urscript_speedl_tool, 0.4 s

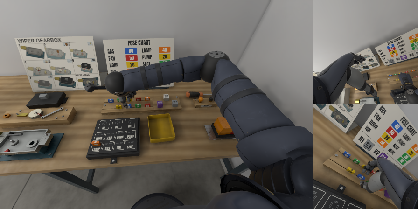R -151 436 419, 1 100 -1, -8 1 100, 25, tips 15 27 124, 24 67 125, 7 67 125, -10 40 66, -22 39 59. L -240 -17 404, 0 100 0, 34 0 -94, 96, tips 15 12 123, 21 -106 124, 4 -106 125, -13 -107 122, -28 -104 102. Base. Head -20 47. Camera 506, 0 73 68, 100 0 0

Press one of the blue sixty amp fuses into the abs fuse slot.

speedl(in_tool([-0.006, 0.013, 0.019, -0.01, 0.02, 0.00]), a=5) # right
rq_move(190) # right
set_thumb([0.000, 0.000, 0.000]) # right
set_index([0.000, 0.000, 0.000]) # right
set_middle([0.000, 0.000, 0.000]) # right
set_ring([0.000, 0.000, 0.000]) # right
set_little([0.000, 0.000, 0.000]) # right
speedl(in_tool([0.000, 0.000, 0.000, 0.00, 0.00, 0.00]), a=5) # left
rq_move(0) # left
set_thumb([0.000, 0.000, 0.000]) # left
set_index([0.000, 0.000, 0.000]) # left
set_middle([0.000, 0.000, 0.000]) # left
set_ring([0.000, 0.000, 0.000]) # left
set_little([0.000, 0.000, 0.000]) # left
set_base([0.000, 0.000, 0.000])
set_head([0.00, 0.00])
